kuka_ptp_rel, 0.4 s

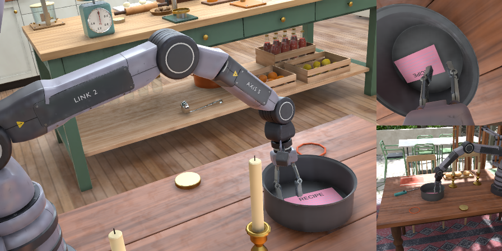R joints 1 74 60 -14 45 -62, 580 -50 803, 2 -17 -98, -94 33 -8, 32. Camera 68 -736 1394, 34 84 -43, 90 -43 -11

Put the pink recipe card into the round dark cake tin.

PTP_REL {A1 0.01, A2 -1.84, A3 1.06, A4 0.22, A5 0.77, A6 -0.30}
